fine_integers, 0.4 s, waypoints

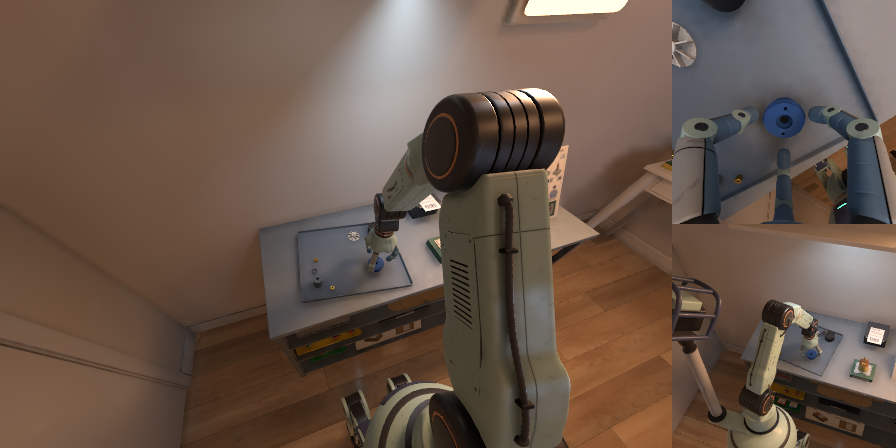R 420 -79 854, 0 0 -100, -97 -26 0, 64, tips 0 -41 146, 35 20 147, -35 20 147. Base. Camera 48 187 1515, 64 -20 -74, -30 -95 0
41988,-7857,85431,-24883,19166,-49,6445,0,-4061,14648,3452,1995,14669,-3494,1987,14663,0,0,0

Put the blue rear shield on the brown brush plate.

41973,-7857,83636,-24781,19272,-72,6523,0,-4096,14654,3507,2029,14681,-3600,2001,14674,-48,51,-4
